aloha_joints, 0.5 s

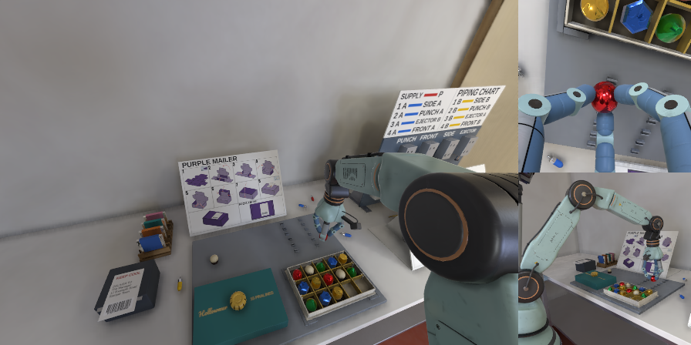R joints 2 22 85 1 62 -95, 521 -19 943, 0 0 -100, -3 100 0, 21, tips 0 -19 147, 16 10 147, -15 9 146. Torso joints 187. Base. Camera 68 210 1460, 86 0 -51, 0 -100 0
[0.040, 0.391, 1.487, 0.013, 1.074, -1.650, 0.15, 0.000, -0.019, 0.147, 0.016, 0.010, 0.147, -0.015, 0.009, 0.146, 0.187, 0.000, 0.000, 0.000]

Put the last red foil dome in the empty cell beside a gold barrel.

[0.112, 0.130, 1.922, 0.028, 0.910, -1.802, 0.04, 0.000, -0.012, 0.144, 0.009, 0.005, 0.144, -0.008, 0.005, 0.143, 0.187, 0.000, 0.000, 0.000]
